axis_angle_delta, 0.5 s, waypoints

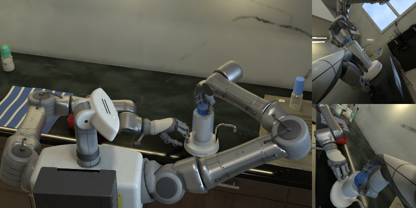R 496 -350 189, 1 0 -100, 85 53 0, 40, tips 14 22 134, 25 78 136, 6 79 135, -11 75 132. L 483 -276 31, 9 -65 -75, -9 75 -66, 16, tips 16 -34 134, 25 -67 135, 5 -67 135, -11 -68 132. Base. Camera -1006 -273 1271, 81 6 -58, 7 -100 0

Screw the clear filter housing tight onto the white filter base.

right position: 0.1 0.0 0.0; rotation: 0.01 0.01 -1.00 53.4; gripper: 2.4; thumb: 0.5 4.6 -1.9; index: -0.3 -2.7 -0.9; middle: 0.0 -1.5 -0.5; ring: 0.0 -0.2 0.0
left position: 0.2 0.1 -0.9; rotation: 0.89 0.37 0.28 1.3; gripper: 0.1; thumb: 0.0 0.0 0.0; middle: 0.1 1.6 -0.6; ring: 0.0 0.0 0.0
base: 0.0 0.0 0.0
